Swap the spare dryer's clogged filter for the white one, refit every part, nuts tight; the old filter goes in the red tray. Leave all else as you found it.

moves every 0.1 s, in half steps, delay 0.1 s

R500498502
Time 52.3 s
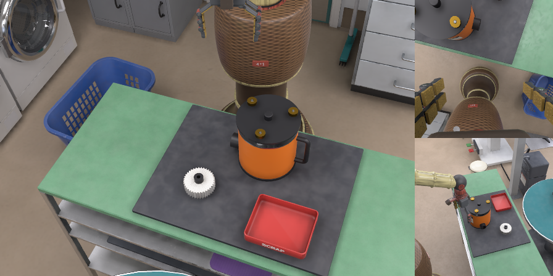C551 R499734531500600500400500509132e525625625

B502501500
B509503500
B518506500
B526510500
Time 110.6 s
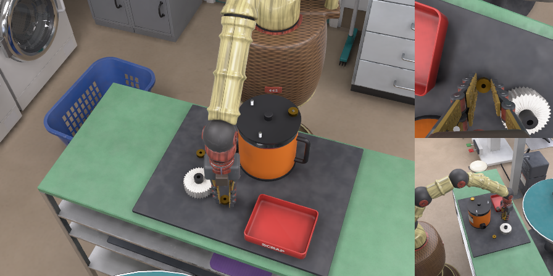C551 R491808444500600500400500503025e514673524

hold
hold
hold
hold
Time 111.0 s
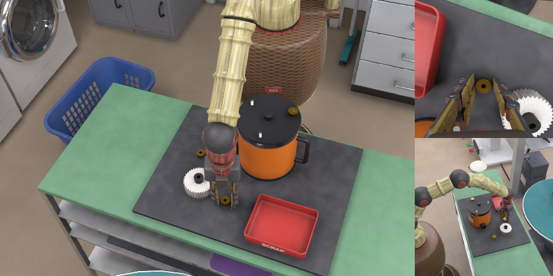C551 R491808444500600500400500503035e514673524

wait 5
R502496502
hold
hold
hold
R500468502
R500436502500506500511
R502402502498536500500
R504388506500570500500
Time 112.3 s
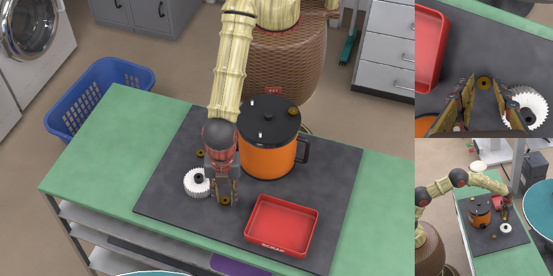C551 R491800444500600500400500508035e516667528

R506374506500590500500
R510370510500598500500
R517372515502600498500
R525372521502600498500
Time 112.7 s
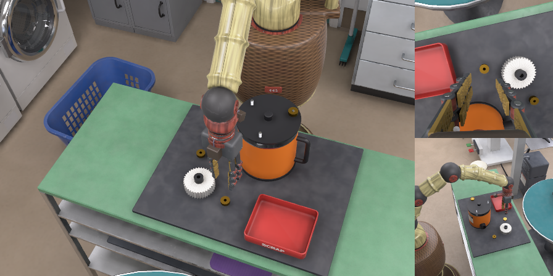C551 R493774445500600499426500567046e519654537

R538382534502598498500
R554394547500598500500
R573426562502598500500
R588458574502600498500
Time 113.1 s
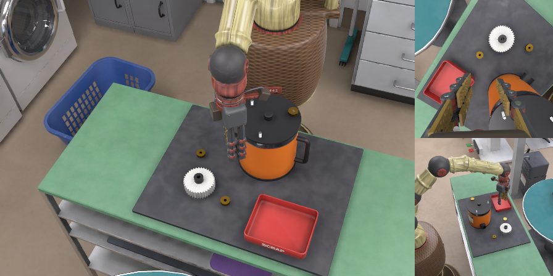C551 R502751453500600499489501599046e526641551

R598484581502600498500
R600494581500598498500
R598498583502598498500
R594500583502596498500
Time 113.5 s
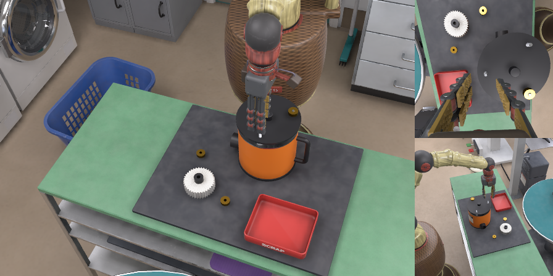C551 R523748470499600499558501582046e535633567

R585510572502588498500
R569522559500576498500
R542530538500556498500
R519530521502538498500
